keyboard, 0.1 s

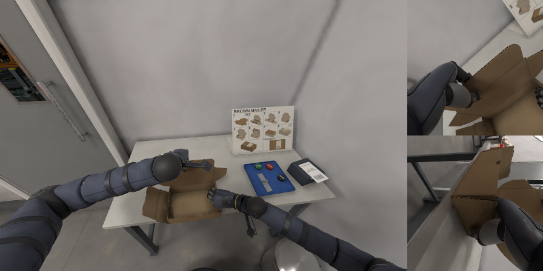R 64 650 330, -14 68 72, -99 -6 -14, 4, tips 13 41 123, 21 59 124, 4 60 124, -13 61 121, -28 62 109. L -77 460 349, 0 99 14, -1 14 -99, 0, tips 14 -41 124, 20 -54 125, 5 -53 125, -13 -51 121, -27 -50 109. Base. Camera 1457, 0 63 77, 100 0 0

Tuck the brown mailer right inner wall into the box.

R> x4
